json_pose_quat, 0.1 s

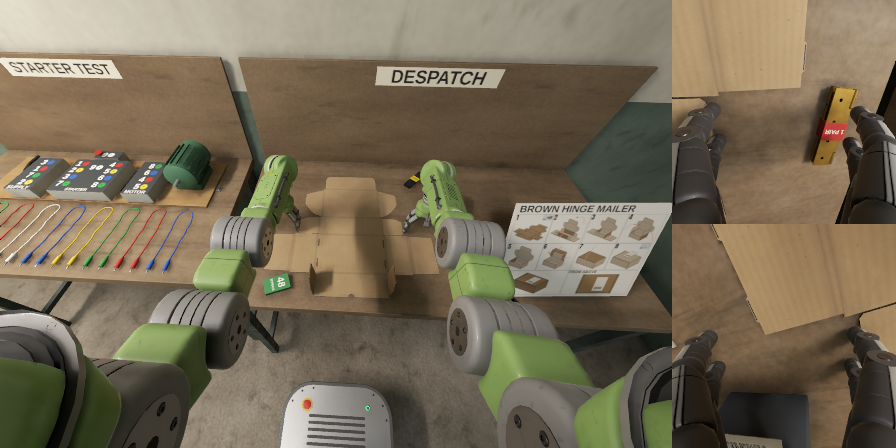R 656 -293 824, -4 -14 -99, 32 94 -15, 126, tips 18 -74 147, 18 71 148, -18 74 147, -18 -74 147. L 665 241 829, 0 21 -98, -2 98 21, 126, tips 18 74 147, 18 -72 147, -18 -72 147, -18 74 147. Base. Camera 109 4 1559, 61 3 -80, 5 -100 0
{"right": {"position": [0.656, -0.293, 0.824], "rotation": [0.009, -0.161, -0.984, 0.073], "gripper": 0.126, "thumb": [0.018, -0.074, 0.147], "index": [0.018, 0.071, 0.148], "middle": [-0.018, 0.074, 0.147], "ring": [-0.018, -0.074, 0.147]}, "left": {"position": [0.665, 0.241, 0.829], "rotation": [0.001, 0.012, -0.995, -0.103], "gripper": 0.126, "thumb": [0.018, 0.074, 0.147], "index": [0.018, -0.072, 0.147], "middle": [-0.018, -0.072, 0.147], "ring": [-0.018, 0.074, 0.147]}, "base": [0.000, 0.000, 0.000]}

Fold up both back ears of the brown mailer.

{"right": {"position": [0.656, -0.290, 0.824], "rotation": [0.010, -0.160, -0.984, 0.075], "index": [0.018, 0.074, 0.146]}, "left": {"position": [0.665, 0.238, 0.827], "rotation": [0.002, 0.012, -0.994, -0.106], "index": [0.018, -0.075, 0.147], "middle": [-0.018, -0.075, 0.146]}}
